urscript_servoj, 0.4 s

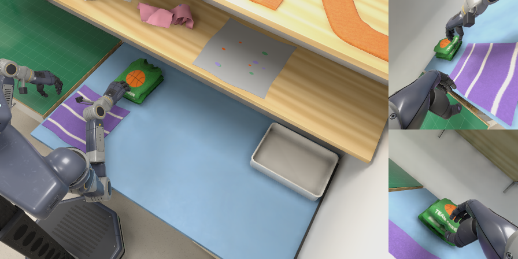R joints -19 18 -17 90 -32 -48 39, 579 18 895, 51 6 -86, 85 11 52, 31, tips 16 24 124, 21 70 126, 4 70 125, -13 70 121, -27 72 109. L joints 55 17 -31 115 40 -103 -39, 411 262 908, 0 0 -100, -82 57 0, 37, tips 14 -21 124, 21 -73 125, 4 -73 125, -13 -73 122, -28 -76 109. Torso joints 580. Base. Camera -144 -703 2224, 47 21 -86, 50 -87 6
servoj([-0.3293, 0.3100, -0.2950, 1.5679, -0.5656, -0.8408, 0.6805]) # right
rq_move(173) # right
set_thumb([0.016, 0.024, 0.124]) # right
set_index([0.021, 0.070, 0.126]) # right
set_middle([0.004, 0.070, 0.125]) # right
set_ring([-0.013, 0.070, 0.121]) # right
set_little([-0.027, 0.072, 0.109]) # right
servoj([0.9596, 0.3025, -0.5478, 2.0149, 0.7066, -1.7911, -0.6728]) # left
rq_move(157) # left
set_thumb([0.014, -0.021, 0.124]) # left
set_index([0.021, -0.073, 0.125]) # left
set_middle([0.004, -0.073, 0.125]) # left
set_ring([-0.013, -0.073, 0.122]) # left
set_little([-0.028, -0.076, 0.109]) # left
set_torso([0.580])
set_base([0.000, 0.000, 0.0000])

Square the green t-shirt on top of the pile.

servoj([-0.3449, 0.3517, -0.2928, 1.6038, -0.5104, -0.9732, 0.6374]) # right
rq_move(174) # right
set_thumb([0.015, 0.024, 0.124]) # right
set_thumb([0.015, -0.021, 0.124]) # left
set_ring([-0.013, -0.074, 0.122]) # left
set_base([0.000, 0.000, -0.0001])
